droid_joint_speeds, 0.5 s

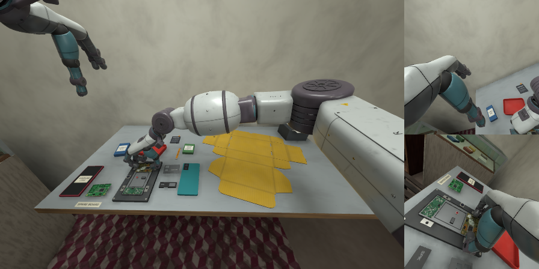R joints 133 21 -104 94 103 -40 -11, 723 175 818, -1 2 -100, 18 98 2, 30, tips 24 24 134, 24 93 136, 9 54 92. L joints 117 50 -38 119 54 -101 46, 731 247 1190, 35 2 -94, -94 0 -35, 119, tips 22 14 152, 30 -130 154, 6 -130 154. Torso joints 277. Base. Camera 267 -13 1248, 84 -12 -52, -14 -99 0

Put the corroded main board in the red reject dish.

[0.00, 0.00, 0.00, 0.00, 0.00, 0.00, 0.00, 0.80, 0.000, 0.008, -0.004, 0.001, -0.010, -0.004, 0.000, 0.000, 0.000, 0.00, 0.00, 0.00, 0.00, 0.00, 0.00, 0.00, 0.00, 0.000, 0.000, 0.000, 0.000, 0.000, 0.000, 0.000, 0.000, 0.000, 0.000, 0.000, 0.000, 0.000]
